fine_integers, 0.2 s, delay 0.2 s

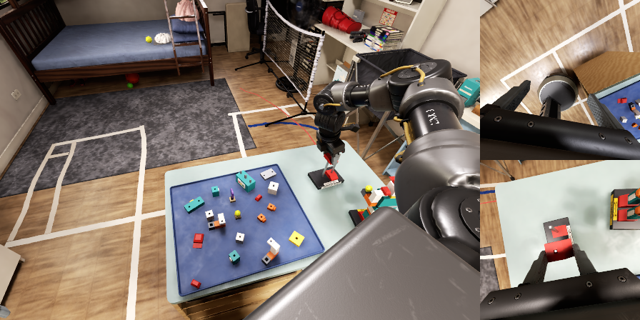R 433 -687 157, -9 -32 -94, -96 28 0, 48. L 399 320 299, 0 -1 -100, 48 -88 1, 110. Base. Camera 117 -45 778, 58 -39 -72, -56 -83 0
43321,-68681,15707,17198,-22852,2953,4804,39875,32001,29939,30388,7685,-26,11000,0,0,0

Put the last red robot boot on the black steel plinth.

43394,-68618,9415,17199,-22855,2925,3834,39905,32006,29920,30389,7686,-32,11000,-1,0,1
